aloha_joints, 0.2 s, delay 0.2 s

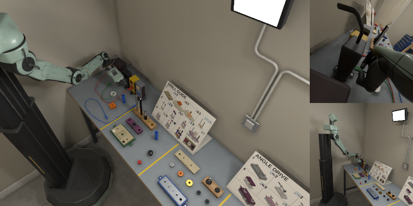R joints -70 33 46 -39 -92 125, 412 487 56, 17 9 -98, 65 -76 4, 1, tips 22 41 128, 25 67 130, 8 54 75, -14 52 67. Torso joints 825. Base. Camera 741 -776 1379, -4 63 -77, 100 6 0
[-1.221, 0.579, 0.809, -0.678, -1.610, 2.187, 0.01, 0.022, 0.041, 0.128, 0.025, 0.067, 0.130, 0.008, 0.054, 0.075, -0.014, 0.052, 0.067, 0.825, 0.000, 0.000, 0.000]

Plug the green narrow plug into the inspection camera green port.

[-1.225, 0.564, 0.840, -0.678, -1.622, 2.181, 0.00, 0.025, 0.059, 0.118, 0.028, 0.050, 0.119, 0.008, 0.054, 0.075, -0.014, 0.052, 0.067, 0.825, 0.000, 0.000, 0.000]
